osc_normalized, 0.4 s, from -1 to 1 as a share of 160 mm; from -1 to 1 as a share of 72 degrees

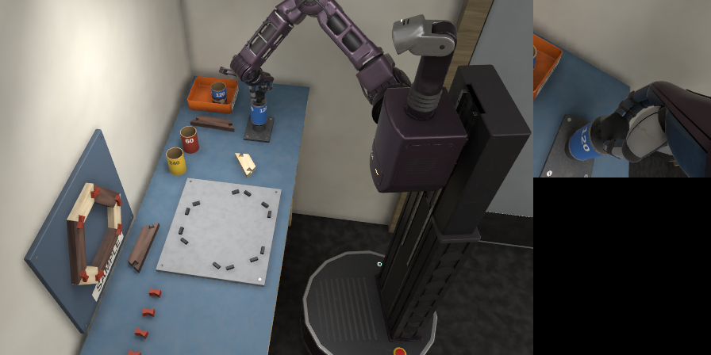R 405 -403 157, 0 0 -100, -53 -85 0, 31, tips 13 17 104, 20 61 105, 5 61 105, -9 35 47, -18 35 42. Base. Camera 433 793 1165, -3 -64 -77, -100 5 0

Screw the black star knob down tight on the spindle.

[-0.003, -0.003, -0.005, 0.000, 0.002, 0.016, 0.53, -0.013, -0.183, 0.063, 0.013, 0.101, 0.026, 0.004, 0.098, 0.033, 0.001, -0.006, 0.001, 0.000, 0.000, 0.000, 0.000, 0.000, 0.000]
